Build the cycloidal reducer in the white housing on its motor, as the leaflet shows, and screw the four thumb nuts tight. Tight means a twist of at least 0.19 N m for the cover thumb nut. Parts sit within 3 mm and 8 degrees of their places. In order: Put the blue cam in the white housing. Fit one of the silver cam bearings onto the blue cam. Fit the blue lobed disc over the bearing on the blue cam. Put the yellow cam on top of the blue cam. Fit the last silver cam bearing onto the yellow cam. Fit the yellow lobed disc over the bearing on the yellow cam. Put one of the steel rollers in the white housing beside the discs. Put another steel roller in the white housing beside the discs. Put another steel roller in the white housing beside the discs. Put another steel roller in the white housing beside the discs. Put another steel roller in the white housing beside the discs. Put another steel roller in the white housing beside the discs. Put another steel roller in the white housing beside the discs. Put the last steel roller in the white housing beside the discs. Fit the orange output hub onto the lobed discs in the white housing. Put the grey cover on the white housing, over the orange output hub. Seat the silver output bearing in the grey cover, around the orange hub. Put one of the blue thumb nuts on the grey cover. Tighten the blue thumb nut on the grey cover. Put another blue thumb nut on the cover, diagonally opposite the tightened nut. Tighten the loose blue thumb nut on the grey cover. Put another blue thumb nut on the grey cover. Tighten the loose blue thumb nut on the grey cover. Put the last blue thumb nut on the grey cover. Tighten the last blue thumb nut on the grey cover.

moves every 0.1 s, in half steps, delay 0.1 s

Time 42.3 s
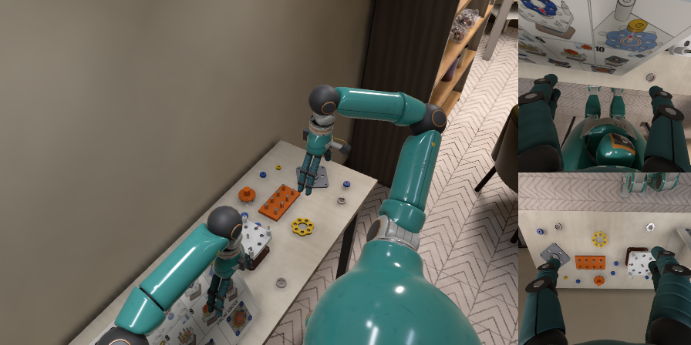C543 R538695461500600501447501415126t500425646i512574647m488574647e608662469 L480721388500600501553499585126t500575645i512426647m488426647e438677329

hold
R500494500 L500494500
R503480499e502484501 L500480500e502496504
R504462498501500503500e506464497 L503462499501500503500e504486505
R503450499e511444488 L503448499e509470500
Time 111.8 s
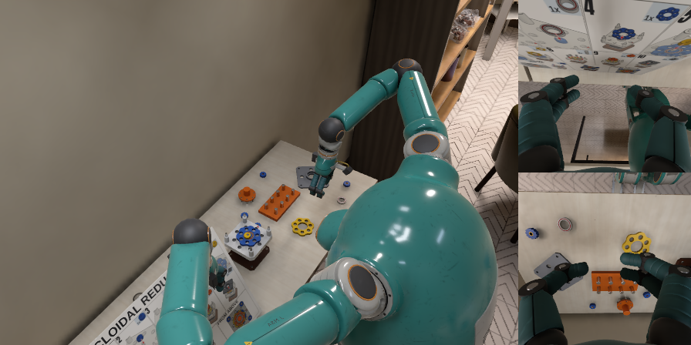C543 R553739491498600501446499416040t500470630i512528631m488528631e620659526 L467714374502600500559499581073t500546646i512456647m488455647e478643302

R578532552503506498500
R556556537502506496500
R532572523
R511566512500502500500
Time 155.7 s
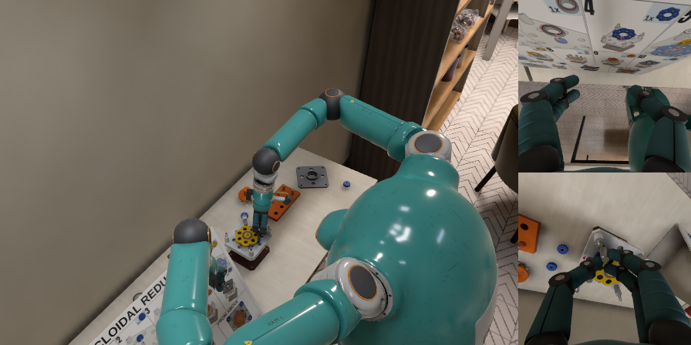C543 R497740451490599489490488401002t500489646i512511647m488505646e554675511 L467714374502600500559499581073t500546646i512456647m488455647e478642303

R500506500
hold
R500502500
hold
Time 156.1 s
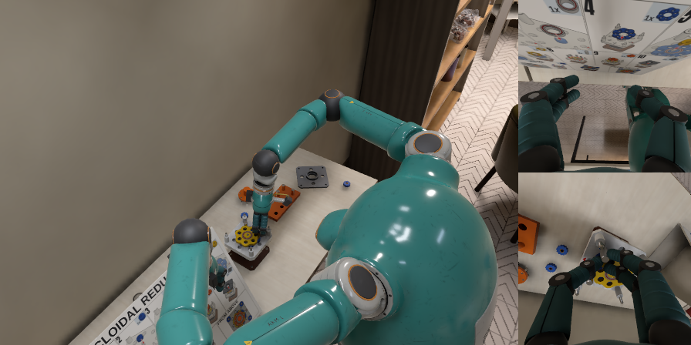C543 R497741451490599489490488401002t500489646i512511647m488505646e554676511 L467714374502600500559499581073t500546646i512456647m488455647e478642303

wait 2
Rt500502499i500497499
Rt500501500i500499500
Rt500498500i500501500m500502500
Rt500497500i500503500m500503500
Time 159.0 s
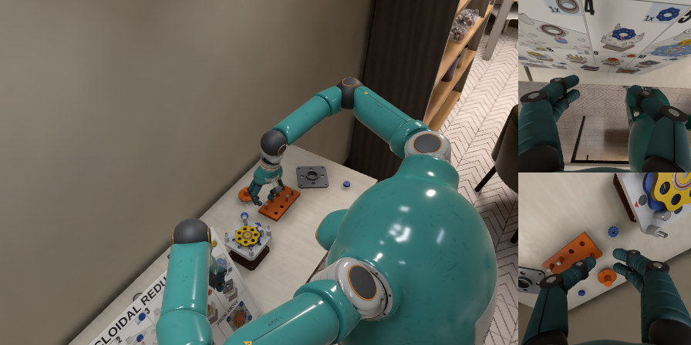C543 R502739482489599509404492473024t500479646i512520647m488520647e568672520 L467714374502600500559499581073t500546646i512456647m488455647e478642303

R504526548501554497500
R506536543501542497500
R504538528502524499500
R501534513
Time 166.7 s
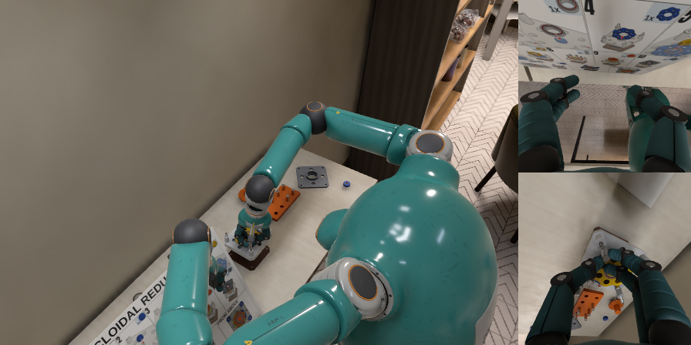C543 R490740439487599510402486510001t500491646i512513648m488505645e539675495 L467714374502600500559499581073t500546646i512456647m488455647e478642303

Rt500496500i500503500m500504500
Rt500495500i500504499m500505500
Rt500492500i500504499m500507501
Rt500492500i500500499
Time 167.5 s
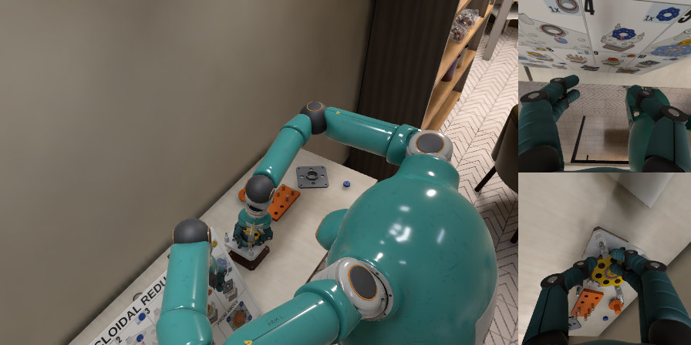C543 R490741439487599510402486510017t500482645i512516647m488515646e539675495 L467714374502600500559499581073t500546646i512456647m488455647e478642303

hold
hold
R503474505t500496500i500504500m500505500
R508452514500502500500
R519452538502520499500e520464528
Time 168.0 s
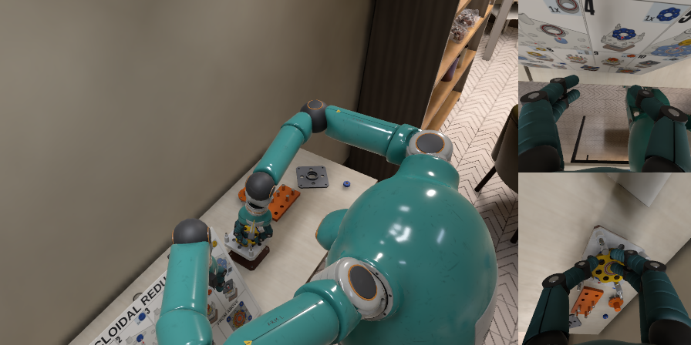C543 R491735441487599510402486511020t500481645i512518647m488518646e540673497 L467714374502600500559499581073t500546646i512456647m488455647e478642303

R533468562501540497500e535472542
R540484574501554497500
R540496579501562497500
R540502579500566496500
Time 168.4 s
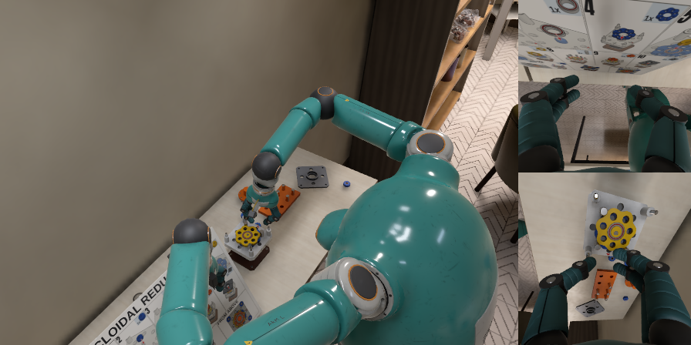C543 R499731456492599514412487546023t500479645i512520647m488520646e549669506 L467714374502600500559499581073t500546646i512456647m488455647e478642303

R539500577500566496500
R541500576498566497500
R540502579499566498500
R540502579498566497500
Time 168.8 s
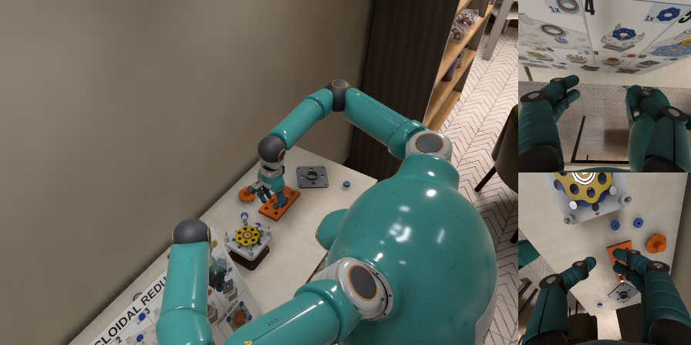C543 R508731473501599514446489583023t500479645i512520647m488520646e561669516 L467714374502600500559499581073t500546646i512456647m488455647e478642303

R540502579498566497500e561492534
R539502577498566497500
R539506577499566498500
R537520573497566499500
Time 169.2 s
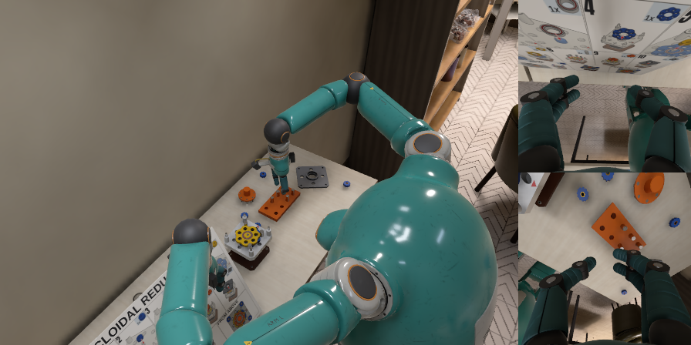C543 R518732490509599510493491599023t500479645i512520647m488520646e575668523 L467714374502600500559499581073t500546646i512456647m488455647e478643302

R533536566497564499500
R524556546497554499500
R513566527499540498500
R504560511500522500500
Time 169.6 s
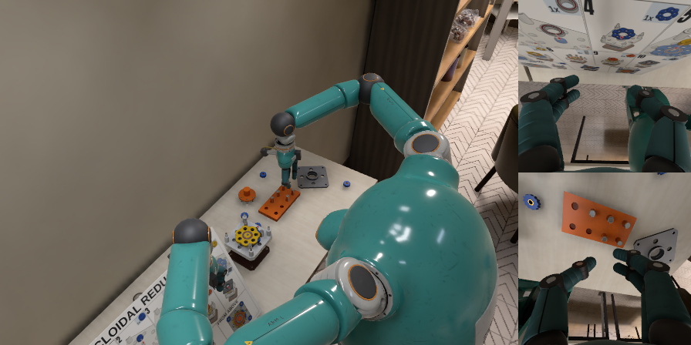C543 R523741500512599503530493595023t500479645i512520647m488520646e584672526 L468714375502600500559499581073t500546646i512456647m488455647e478642303

R499544503
R500524500
hold
hold
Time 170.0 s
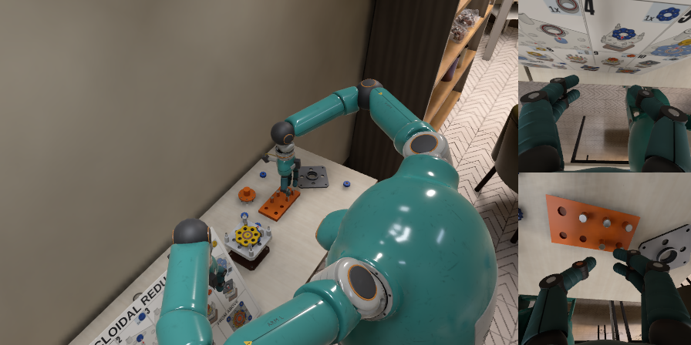C543 R523749501512599503536493593023t500479645i512520647m488520646e584677526 L467714374502600500559499581073t500546646i512456647m488455647e478643303

hold
hold
R499522498
R501542497
R502546496499500498500e494518497
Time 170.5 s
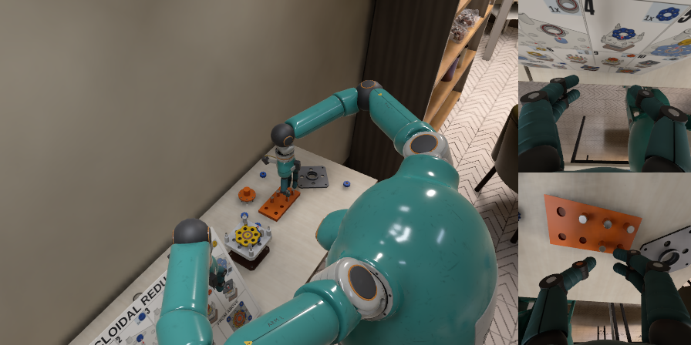C543 R524754500512599503535493593023t500479645i512520647m488520646e584680526 L467714374502600500559499581073t500546646i512456647m488455647e478642303

R501536497
R500520500
hold
R500500500
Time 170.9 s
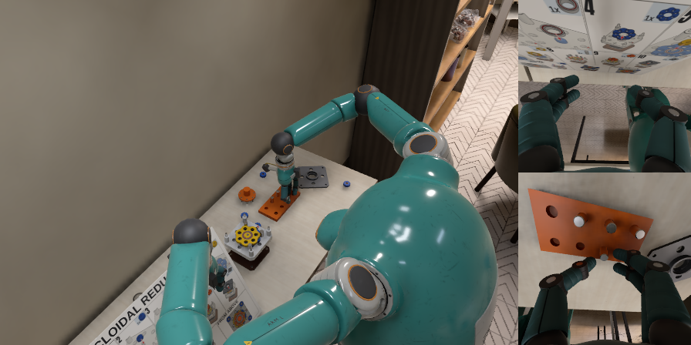C543 R524758500512599503535493593023t500479645i512520647m488520646e583681525 L467714374502600500559499581073t500546646i512456647m488455647e478642303

hold
Rt500504500i500495500m500497500
Rt500505500m500496500
Rt500505500i500495500m500496500
Rt500505500i500494500m500496500
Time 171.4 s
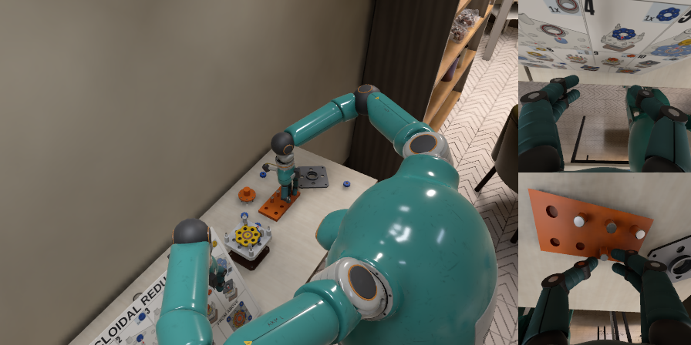C543 R524758500512599503535493593016t500483645i512516647m488517646e583681525 L467714374502600500559499581073t500546646i512456647m488455647e478642303

Rt500505500i500495500m500496500
Rt500505500i500494500m500496500
Rt500505500i500494500m500496500
Rt500501500i500499499m500496500
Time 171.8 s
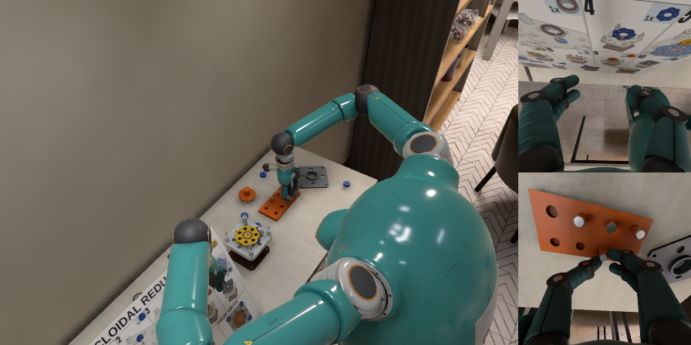C543 R524758500512599503535493593006t500488646i512511647m488513646e583681525 L467714374502600500559499581073t500546646i512456647m488455647e478642303

Rm500496500
Rt500499499i500500499m500496500
Rm500496500
Rm500495500
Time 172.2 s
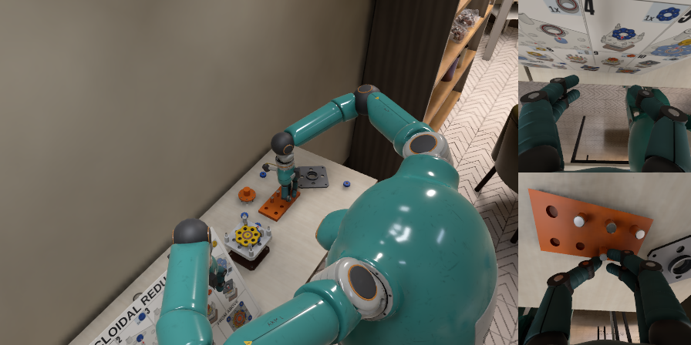C543 R524758500512599503535493593005t500487645i512512647m488508646e583681525 L467714374502600500559499581073t500546646i512456647m488455647e478642303

Rt500501500m500500499
Rt500504499i500496499m500499499
R500498500i500497499
R500484500
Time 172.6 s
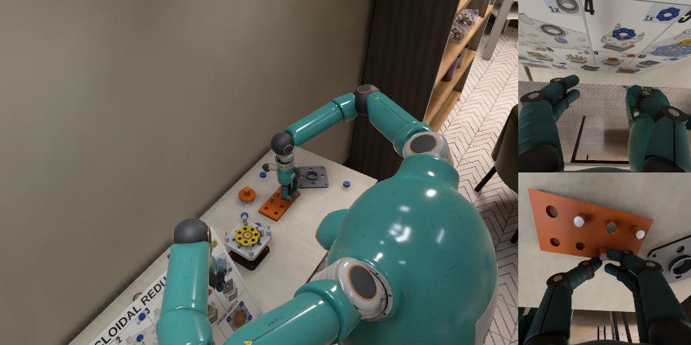C543 R524758500512599503535493593003t500489645i512511647m488507646e583681525 L467714374502600500559499581073t500546646i512456647m488455647e478642303

R499464498i500497499
R491442489
R482430476
R463434454
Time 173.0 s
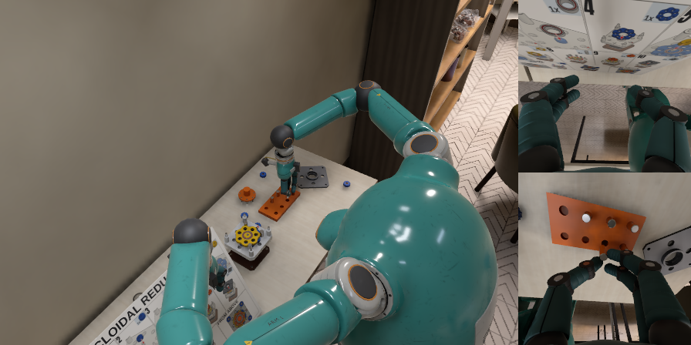C543 R522747498512599503536493593002t500489645i512511647m488506646e582676525 L468714374502600500559499581073t500546646i512456647m488455647e478642303

R447448436
R436462424e417488467
R434472420e412490458
R434474420e415494452
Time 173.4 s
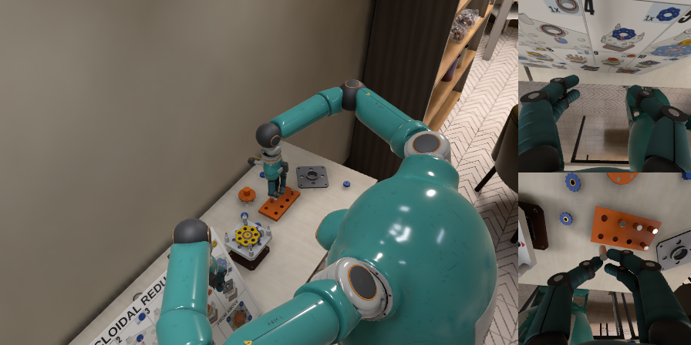C543 R509738482512599503536493593002t500489645i512511647m488506646e565674518 L467714374502600500559499581073t500546646i512456647m488455647e478642303

R436474419e418494445
R434476420500500500500e421492441
R434476420e424492435
R434476420e428490430
